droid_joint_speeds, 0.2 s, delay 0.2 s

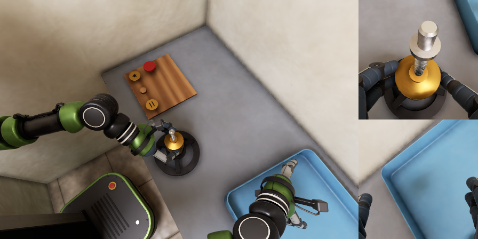R joints 24 8 90 44 -48 84, 654 -432 973, 57 -36 -74, -69 -69 -21, 126, tips 0 -75 146, 12 74 147, -12 74 147. L joints -32 1 97 41 -60 72, 515 -109 942, 61 -27 -75, -42 -91 -1, 52, tips 0 35 145, 12 -34 146, -12 -34 146. Torso joints 734. Base. Camera 428 -285 1522, 24 34 -91, 75 -66 -5

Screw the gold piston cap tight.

[0.00, -0.01, 0.02, 0.00, -0.01, 0.00, 0.00, 0.000, 0.000, 0.000, 0.000, 0.000, 0.000, 0.000, 0.000, 0.000, 0.18, 0.73, -1.00, -0.10, -1.33, -1.31, 0.71, 0.000, 0.000, 0.000, 0.000, 0.000, 0.000, 0.000, 0.000, 0.000, 0.000, 0.000, 0.000, 0.00]
